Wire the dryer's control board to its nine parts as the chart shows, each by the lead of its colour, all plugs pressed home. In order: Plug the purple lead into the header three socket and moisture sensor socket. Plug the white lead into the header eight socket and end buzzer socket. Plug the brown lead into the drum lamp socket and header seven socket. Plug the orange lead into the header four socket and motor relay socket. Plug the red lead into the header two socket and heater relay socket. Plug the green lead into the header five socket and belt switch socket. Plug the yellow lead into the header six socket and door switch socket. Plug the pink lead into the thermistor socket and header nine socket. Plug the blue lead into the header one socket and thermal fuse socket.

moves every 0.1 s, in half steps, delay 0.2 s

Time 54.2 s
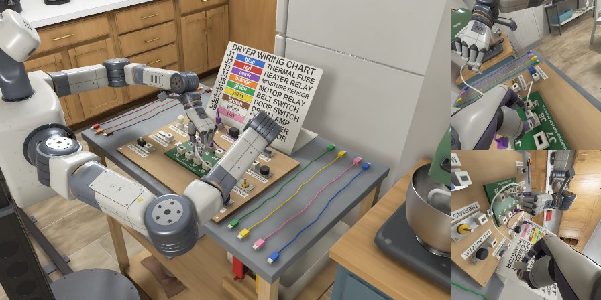C534 R526660497554565554430500571004t516534625i516561626m506545566r490542558l478541553e472642392 L475682514488598482429504570003t516465624i516440625m507454563r490457556l478458551e399646588

L499510502499500497500
L498510503
L499510502
L500512500500500500500
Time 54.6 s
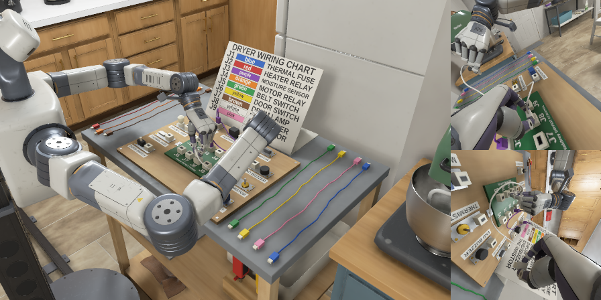C534 R526660497554565554430500571004t516534625i516561626m506545566r490542558l478541553e472642392 L475682513490598482429506571003t516465624i517440625m507454563r490457556l478458551e399647589

hold
hold
hold
L502510501498500503500t501479492i503521491
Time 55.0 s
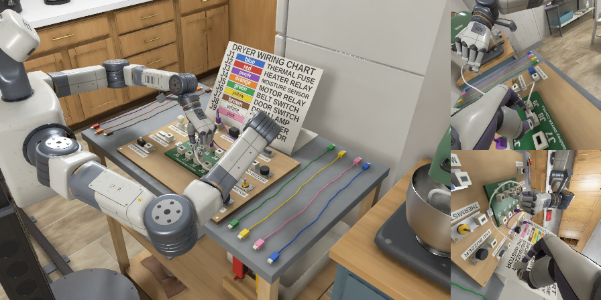C534 R526660497554565554430500571004t516534625i516561626m506545566r490542558l478541553e472642392 L475683513491598481429507570003t516465624i517440625m507454563r490457556l478458551e398648589

L503510502494502506500t503470487i505529486
L503512502493502508500t503469486i505530485
L502512501493500508500
L502516501495500504500i506530485
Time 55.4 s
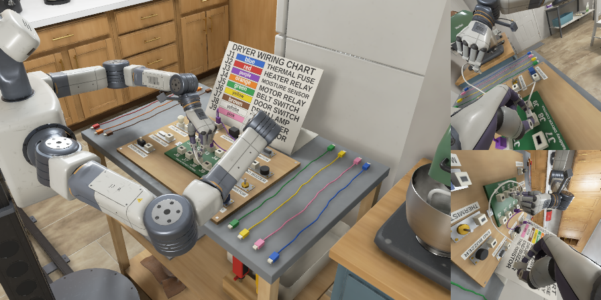C534 R526660497554565554430500571004t516534625i516561626m506545566r490542558l478541553e472642392 L475683514489597479429507570003t517465624i517440625m507454563r490457556l478458551e399648589

L500518500497500501500
L498522499498500499500
L498524499498500499500
L498526499498500499500
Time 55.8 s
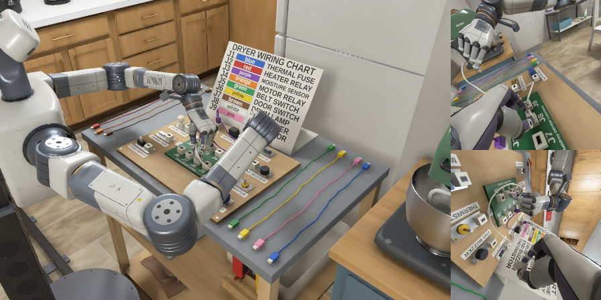C534 R526660497554565554430500571004t516534625i516561626m506545566r490542558l478541553e472642392 L475683514487596476429508570002t517464624i516440625m507454563r490457556l478458551e399650588

Rt501506498i500495499r500500501 L498524499498500499500
L497522498498496499500e494504506
L497522498500494500500
L497522498501500503500
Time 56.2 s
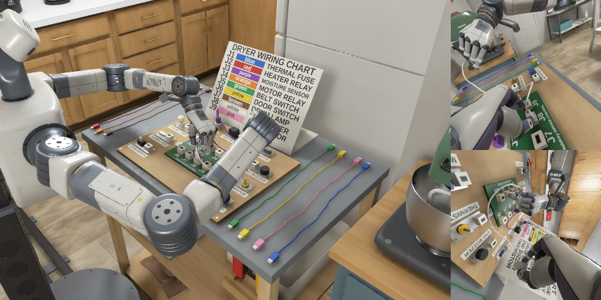C534 R526660497554565554430500571004t516534625i516561626m506545566r490542558l478541553e472642392 L475684514488596474429510570002t517464624i516440625m507454563r490457556l478458551e398652589

L499522497501510503500
L499522497499512502500
hold
hold
